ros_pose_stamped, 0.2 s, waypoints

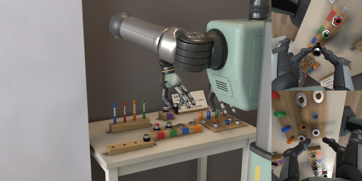R 458 -156 90, -8 1 -100, -100 0 8, 32, tips 0 -26 144, 23 98 133, 0 24 146, -23 98 133. L 479 56 138, -23 -12 -97, 84 48 -25, 21, tips 0 21 145, 23 -79 145, 0 -17 146, -23 -79 145. Base. Camera -890 857 647, 88 -39 -27, -41 -91 -2
right_pose: {position: {x: 0.4578, y: -0.1562, z: 0.0903}, orientation: {x: 0.706, y: -0.707, z: -0.034, w: 0.025}}
right_gripper: {position: 0.0315}
right_thumb: {thumb_x: 0.0000, thumb_y: -0.0255, thumb_z: 0.1445}
right_index: {index_x: 0.0230, index_y: 0.0977, index_z: 0.1334}
right_middle: {middle_x: 0.0000, middle_y: 0.0237, middle_z: 0.1463}
right_ring: {ring_x: -0.0230, ring_y: 0.0978, ring_z: 0.1333}
left_pose: {position: {x: 0.4791, y: 0.0564, z: 0.1381}, orientation: {x: -0.499, y: -0.857, z: 0.108, w: 0.069}}
left_gripper: {position: 0.0207}
left_thumb: {thumb_x: 0.0000, thumb_y: 0.0209, thumb_z: 0.1446}
left_index: {index_x: 0.0230, index_y: -0.0791, index_z: 0.1449}
left_middle: {middle_x: 0.0000, middle_y: -0.0175, middle_z: 0.1464}
left_ring: {ring_x: -0.0230, ring_y: -0.0791, ring_z: 0.1449}
base: {forward: 0.0000, left: 0.0000, turn_left: 0.000}

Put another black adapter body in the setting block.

right_pose: {position: {x: 0.4530, y: -0.2132, z: 0.0748}, orientation: {x: 0.706, y: -0.707, z: -0.026, w: 0.031}}
right_gripper: {position: 0.0324}
right_thumb: {thumb_x: 0.0000, thumb_y: -0.0258, thumb_z: 0.1444}
right_index: {index_x: 0.0230, index_y: 0.1011, index_z: 0.1304}
right_middle: {middle_x: 0.0000, middle_y: 0.0242, middle_z: 0.1462}
right_ring: {ring_x: -0.0230, ring_y: 0.1034, ring_z: 0.1283}
left_pose: {position: {x: 0.4861, y: 0.0295, z: 0.1418}, orientation: {x: -0.498, y: -0.857, z: 0.110, w: 0.068}}
left_gripper: {position: 0.0070}
left_thumb: {thumb_x: 0.0000, thumb_y: 0.0108, thumb_z: 0.1414}
left_index: {index_x: 0.0230, index_y: -0.0787, index_z: 0.1451}
left_middle: {middle_x: 0.0000, middle_y: -0.0021, middle_z: 0.1412}
left_ring: {ring_x: -0.0230, ring_y: -0.0787, ring_z: 0.1451}
base: {forward: 0.0006, left: -0.0001, turn_left: -0.001}
